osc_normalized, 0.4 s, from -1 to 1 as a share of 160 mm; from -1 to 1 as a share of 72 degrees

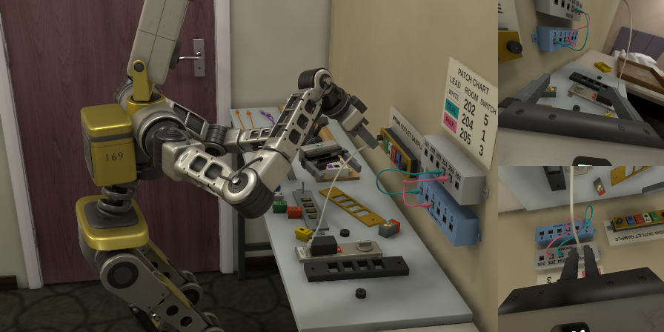R 472 -418 329, 68 -8 -73, 11 99 -1, 12. L 504 -220 157, 10 -98 -15, -100 -10 0, 110. Base. Camera -308 -1661 939, 32 85 -42, 93 -36 0

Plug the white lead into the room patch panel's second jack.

[0.307, -0.064, -0.225, -0.005, -0.005, 0.006, 1.00, 0.000, 0.000, 0.000, 0.000, 0.000, 0.000, -1.00, 0.000, 0.000, 0.000]
